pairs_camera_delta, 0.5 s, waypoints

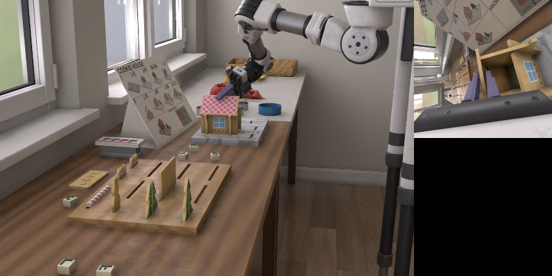R 46 -136 1939, -70 63 -33, 14 58 81, 15. Base. Camera 511, 0 -97 -26

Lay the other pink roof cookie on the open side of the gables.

position x=+12 y=-37 z=+6 rotation rx=+1.4 ry=-2.3 rz=-0.7 | base forward=+0 left=+0 turn_left=+0.0
